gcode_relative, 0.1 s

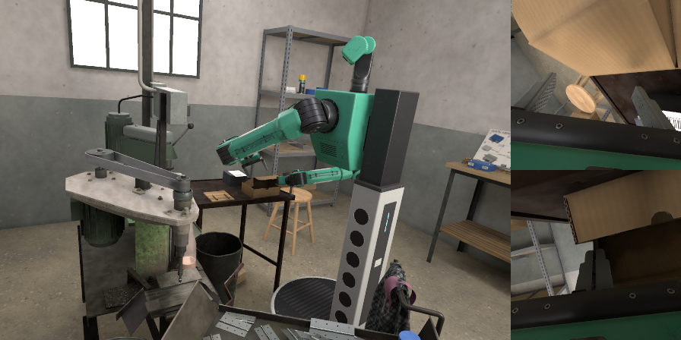R 541 -60 271, 92 -11 -38, 16 98 8, 2. L 640 16 313, -6 -58 -81, 64 61 -48, 104. Base. Camera -765 1164 836, 75 -60 -27, -60 -79 9

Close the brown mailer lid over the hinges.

T1 G91 G1 X0.0 Y0.0 Z0.0 A0.0 B0.0 C0.0 S0.2
T2 G91 G1 X1.0 Y0.3 Z-9.6
